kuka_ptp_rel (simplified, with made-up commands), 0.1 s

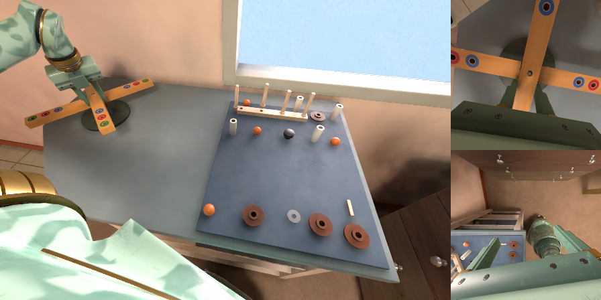R joints 152 73 -112 116 -117 138 -131, 389 -362 257, 0 0 -100, -84 -54 0, 110. L joints 127 100 -109 95 -138 111 24, 375 634 88, 7 15 -99, 91 -42 1, 34. Torso joints 245. Base. Head 30 52. Camera 171 38 432, 53 31 -79, 50 -87 0

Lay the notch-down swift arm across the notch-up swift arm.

L: PTP_REL {A1 -0.10, A2 -0.01, A3 -0.39, A4 -0.05, A5 0.32, A6 -0.68, A7 0.39}
L: GRIP(20.6)
